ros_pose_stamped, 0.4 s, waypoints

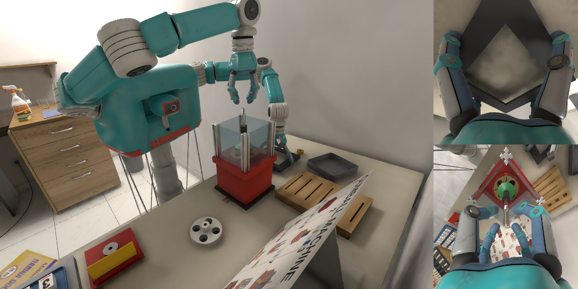R 457 24 340, 0 -1 -100, 98 -20 0, 36, tips 0 -25 123, 25 0 123, 0 24 123, -25 0 123. L 475 261 20, 0 1 -100, -20 -98 0, 126, tips 0 83 117, 83 0 117, 0 -83 116, -83 0 116. Base. Camera 760 -479 484, -57 69 -45, 79 61 -7
right_pose: {position: {x: 0.4570, y: 0.0237, z: 0.3398}, orientation: {x: 0.774, y: 0.633, z: -0.003, w: 0.001}}
right_gripper: {position: 0.0356}
right_thumb: {thumb_x: 0.0000, thumb_y: -0.0247, thumb_z: 0.1230}
right_index: {index_x: 0.0249, index_y: 0.0000, index_z: 0.1230}
right_middle: {middle_x: 0.0000, middle_y: 0.0242, middle_z: 0.1230}
right_ring: {ring_x: -0.0247, ring_y: 0.0000, ring_z: 0.1233}
left_pose: {position: {x: 0.4754, y: 0.2606, z: 0.0197}, orientation: {x: -0.995, y: 0.103, z: 0.001, w: 0.002}}
left_gripper: {position: 0.1261}
left_thumb: {thumb_x: 0.0000, thumb_y: 0.0825, thumb_z: 0.1166}
left_index: {index_x: 0.0832, index_y: 0.0000, index_z: 0.1166}
left_middle: {middle_x: 0.0000, middle_y: -0.0832, middle_z: 0.1162}
left_ring: {ring_x: -0.0834, ring_y: 0.0000, ring_z: 0.1161}
base: {forward: 0.0000, left: 0.0000, turn_left: 0.000}

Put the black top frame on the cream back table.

right_pose: {position: {x: 0.4569, y: 0.0236, z: 0.3398}, orientation: {x: 0.775, y: 0.632, z: -0.003, w: 0.001}}
right_gripper: {position: 0.0357}
right_thumb: {thumb_x: 0.0000, thumb_y: -0.0248, thumb_z: 0.1234}
right_index: {index_x: 0.0246, index_y: 0.0000, index_z: 0.1234}
right_middle: {middle_x: 0.0000, middle_y: 0.0247, middle_z: 0.1235}
right_ring: {ring_x: -0.0248, ring_y: 0.0000, ring_z: 0.1227}
left_pose: {position: {x: 0.4754, y: 0.2610, z: 0.0037}, orientation: {x: -0.995, y: 0.100, z: 0.000, w: 0.003}}
left_thumb: {thumb_x: 0.0000, thumb_y: 0.0643, thumb_z: 0.1236}
left_index: {index_x: 0.0523, index_y: 0.0000, index_z: 0.1263}
left_middle: {middle_x: 0.0020, middle_y: -0.0522, middle_z: 0.1262}
left_ring: {ring_x: -0.0527, ring_y: 0.0000, ring_z: 0.1257}
base: {forward: 0.0001, left: 0.0000, turn_left: 0.000}
